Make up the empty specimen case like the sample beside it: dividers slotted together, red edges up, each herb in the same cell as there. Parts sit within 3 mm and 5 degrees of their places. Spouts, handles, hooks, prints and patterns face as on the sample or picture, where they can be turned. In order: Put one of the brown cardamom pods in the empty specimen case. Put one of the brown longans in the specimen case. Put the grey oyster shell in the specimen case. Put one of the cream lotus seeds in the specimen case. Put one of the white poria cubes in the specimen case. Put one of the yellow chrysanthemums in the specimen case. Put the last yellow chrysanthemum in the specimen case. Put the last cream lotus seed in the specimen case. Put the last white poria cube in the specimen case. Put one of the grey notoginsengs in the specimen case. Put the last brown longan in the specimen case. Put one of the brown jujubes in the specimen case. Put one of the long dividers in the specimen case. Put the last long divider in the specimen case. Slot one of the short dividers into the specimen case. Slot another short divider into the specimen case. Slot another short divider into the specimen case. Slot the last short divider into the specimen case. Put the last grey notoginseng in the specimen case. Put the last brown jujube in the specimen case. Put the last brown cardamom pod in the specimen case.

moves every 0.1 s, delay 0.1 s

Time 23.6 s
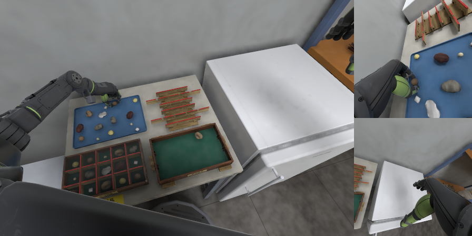C556 R585555330500600499520501598096t515488623i521606624m504606625r487607622l472604602e627544258 L426660379500600500424500435008t515469624i515435625m506456573r490460565l479461559e396590295 E512556

hold
hold
L501491499
L502481498
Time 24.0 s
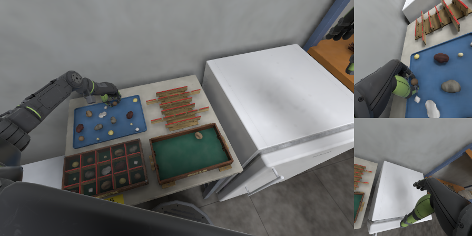C556 R585555330500600499520501598096t515488623i521606624m504606625r487607622l472604602e627544258 L426660379500600500424500435008t515469624i515435625m506456572r490459564l478461558e396590294 E512556

L506469495
L513463489
L525469480500499500500
L537481472
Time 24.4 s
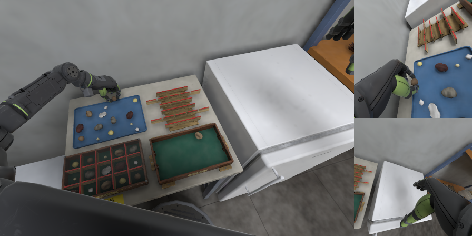C556 R585555330500600499520501598096t515488623i521606624m504606625r487607622l472604602e627544258 L430647376500600500424500435008t515469624i515435625m506456572r490459564l478461558e390585292 E512556

L543490468500499500500
L544494467500498499500
L543498466e497500496
L544499467500498499500
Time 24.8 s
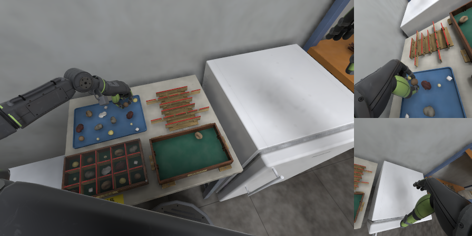C556 R585555330500600499520501598096t515488623i521606624m504606625r487607622l472604602e627544258 L448643363500600500426500433008t515469624i515435625m506456572r490459564l478461558e385582287 E512556

L543499467500498500500
L544499467
L544499468499499500500
L543499467499498499500
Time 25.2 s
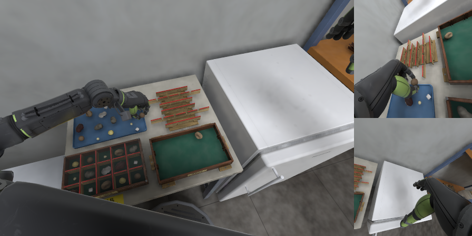C556 R585555330500600499520501598096t515488623i521606624m504606625r487607622l472604602e627544258 L467643349500600501427500431008t515469624i515435625m506456572r490459564l478461558e387586287 E512556

L543500467500498499500
L542502467500498500500
L542507468
L539513470500499500500
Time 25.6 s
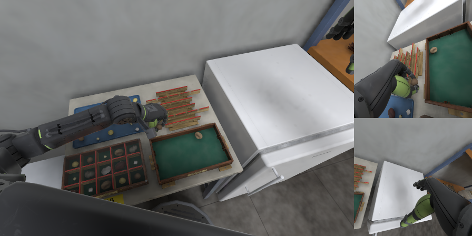C556 R585555330500600499520501598096t515488623i521606624m504606625r487607622l472604602e627544258 L485644335501600500430501429008t515469624i515435625m506456572r490459564l478461558e395596288 E512556

L527524478500499500500
L514532488
L504529495
L500519499
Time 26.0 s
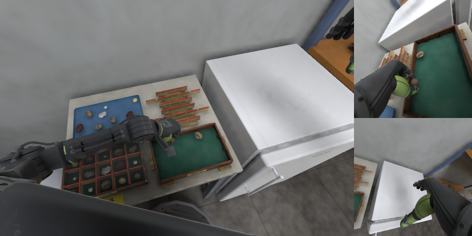C556 R585555330500600499520501598096t515488623i521606624m504606625r487607622l472604602e626544258 L496655327500600500430500428008t515469624i515435625m506456572r490459564l478461558e405607285 E512556

L499508500
hold
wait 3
L499499500
L498499500
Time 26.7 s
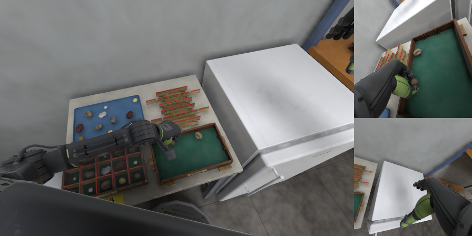C556 R585555330500600499520501598096t515488623i521606624m504606625r487607622l472604602e627544258 L496658327501600500430500428008t515469624i515435625m506456572r490459564l478461558e406608284 E512556

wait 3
Lt500499500i500501500
L500498499t501500500i500501500
L500497499t500502500i500498500
L500496500
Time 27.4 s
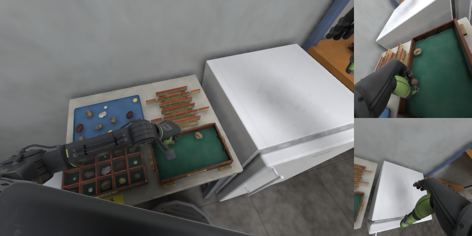C556 R585555330500600499520501598096t515488623i521606624m504606625r487607622l472604602e627544258 L495658328501600500430500428009t515469624i515435626m506456572r490459564l478461558e405608284 E512556

L499492500
L499487499t500502500i500501500m500500501r500500501
L499482499i500501500m500500502l500500501
L499479499r500500502
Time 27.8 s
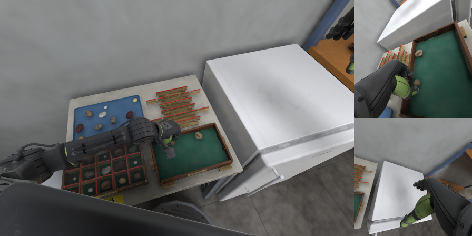C556 R585555330500600499520501598096t515488623i521606624m504606625r487607622l472604602e627544258 L495655328501600500430501428011t515471624i516433625m506456572r490459564l478461558e405607284 E512556

L500478499t500501500
L500479499r500501501
L499487500
L499495500l501500501
